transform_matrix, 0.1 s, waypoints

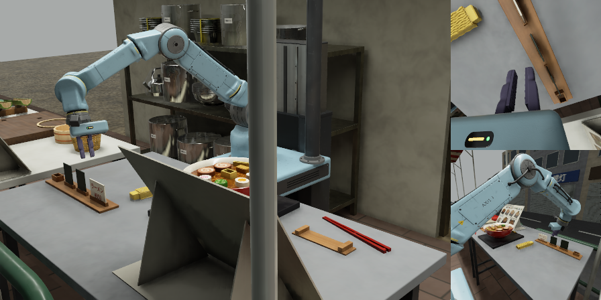R 679 -53 115, 10 36 -93, 95 -31 -2, 14. Base. Camera 1310 1266 540, -64 -71 -29, -74 67 -3
matrix: 0.294 0.951 0.099 0.679 0.880 -0.309 0.359 -0.053 0.372 -0.019 -0.928 0.115; gripper: 0.014
base: 0.000 0.000 0.000

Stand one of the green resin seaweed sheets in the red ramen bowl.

matrix: 0.194 0.979 0.069 0.692 0.900 -0.206 0.383 -0.078 0.389 -0.012 -0.921 0.113
base: 0.000 0.001 0.000
